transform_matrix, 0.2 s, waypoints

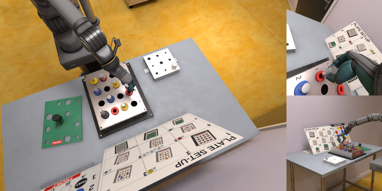R 518 196 130, 0 0 -100, 91 41 0, 20, tips 13 23 104, 17 56 105, 3 55 105. Base. Camera 786 159 660, -35 13 -93, 39 92 -1
matrix: -0.408 0.913 -0.003 0.518 0.913 0.408 0.001 0.196 0.002 -0.002 -1.000 0.130; gripper: 0.020; thumb: 0.013 0.023 0.104; index: 0.017 0.056 0.105; middle: 0.003 0.055 0.105
base: 0.000 0.000 0.000

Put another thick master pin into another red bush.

matrix: -0.406 0.914 -0.002 0.519 0.914 0.406 0.000 0.194 0.001 -0.002 -1.000 0.128; gripper: 0.006; thumb: 0.014 0.032 0.102; index: 0.017 0.049 0.103; middle: 0.004 0.052 0.104
